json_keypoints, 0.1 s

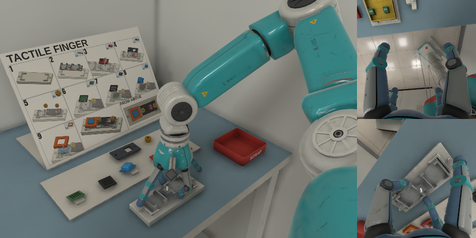R 280 -503 33, 2 2 -100, 78 -63 0, 44, tips 0 -28 123, 88 0 115, 0 29 123, -90 0 114. L 416 -49 260, 0 0 -100, 0 -100 0, 126, tips 0 73 123, 73 0 123, 0 -73 123, -73 0 123. Camera 208 36 536, 10 -85 -51, -99 -14 4
{"right": {"points": [277.9, -505.9, 152.6, 255.2, -483.3, 32.7, 304.6, -523.6, 32.7], "thumb": [0.0, -28.4, 122.9], "index": [87.6, 0.0, 115.3], "middle": [0.0, 28.7, 123.2], "ring": [-89.8, 0.0, 113.8]}, "left": {"points": [416.0, -49.6, 380.3, 415.8, -122.5, 260.2, 415.7, 23.6, 260.4], "thumb": [0.0, 72.7, 123.1], "index": [72.8, 0.0, 123.1], "middle": [0.0, -72.8, 123.1], "ring": [-72.8, 0.0, 123.1]}}

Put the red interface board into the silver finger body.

{"right": {"points": [277.9, -505.8, 152.7, 254.9, -483.1, 32.7, 305.0, -523.9, 32.8], "index": [95.7, 0.0, 109.3], "middle": [0.0, 28.9, 123.2], "ring": [-95.9, 0.0, 109.3]}, "left": {"points": [415.9, -49.6, 380.3, 415.5, -122.5, 260.3, 415.6, 23.6, 260.4]}}
